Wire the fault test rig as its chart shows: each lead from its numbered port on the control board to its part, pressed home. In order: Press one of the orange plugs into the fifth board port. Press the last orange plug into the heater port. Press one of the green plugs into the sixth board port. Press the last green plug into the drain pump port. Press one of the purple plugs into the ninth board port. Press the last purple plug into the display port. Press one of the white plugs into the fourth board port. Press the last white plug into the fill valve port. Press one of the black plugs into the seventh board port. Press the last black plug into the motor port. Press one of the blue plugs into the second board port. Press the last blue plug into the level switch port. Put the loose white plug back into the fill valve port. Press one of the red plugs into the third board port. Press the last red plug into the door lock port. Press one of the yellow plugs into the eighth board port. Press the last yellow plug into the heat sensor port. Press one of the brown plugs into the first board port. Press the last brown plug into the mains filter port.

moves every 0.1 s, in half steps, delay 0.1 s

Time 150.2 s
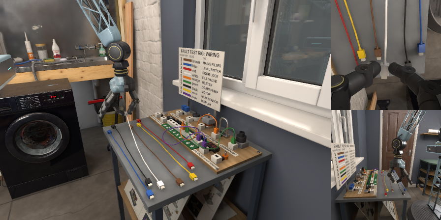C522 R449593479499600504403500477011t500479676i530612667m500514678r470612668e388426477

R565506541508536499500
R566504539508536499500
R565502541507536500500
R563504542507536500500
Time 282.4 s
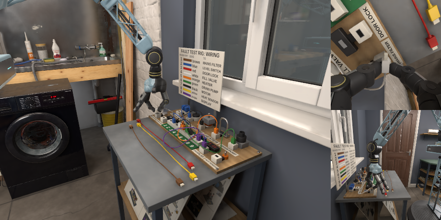C522 R482600504498599514400497507008t500482675i530610669m500514678r470605670e412443475

R493498520526474502500
R493498520526474502500
R494498518526474502500
R493498520526474502500
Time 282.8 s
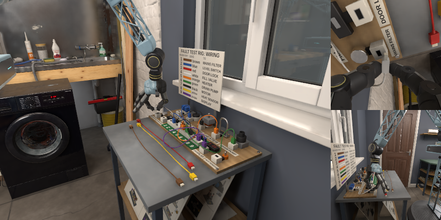C522 R480600509493595531401497487007t500482675i530610669m500513678r470605670e425439463

R494502518528474503500
R494508515526476505500
R496514512526480505500e572526437
R497522508524488505500
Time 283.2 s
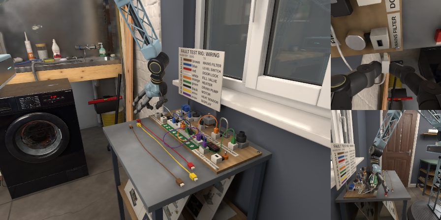C522 R479601513485588545405499470007t500483675i530610669m500513678r470605670e438441452

R502526501521494506500
R501522496510498503500
R503510492498500499500
R500496493485500496500
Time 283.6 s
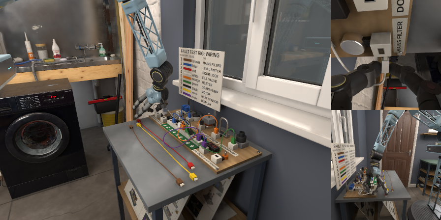C522 R480605512483584551405500468007t500483675i530610669m500513678r470605670e445446446

R500488493476500492500
R502482494470500490500
R503480492467500488500
R504484491464500488500
